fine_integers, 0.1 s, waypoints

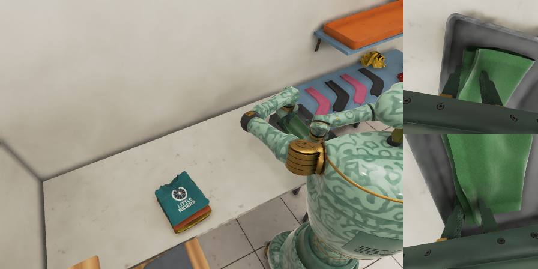R 364 98 848, 2 -4 -100, 55 -84 4, 30. L 548 214 851, 4 -4 -100, 55 -83 6, 33. Base. Camera -482 465 1914, 65 14 -75, 13 -99 -6
36371,9795,84785,29710,8873,183,2995,54813,21354,85150,29584,8863,346,3251,0,0,0

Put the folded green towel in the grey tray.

36347,9784,87775,29344,8777,324,2994,54825,21361,88121,29234,8747,475,3251,-1,-5,0
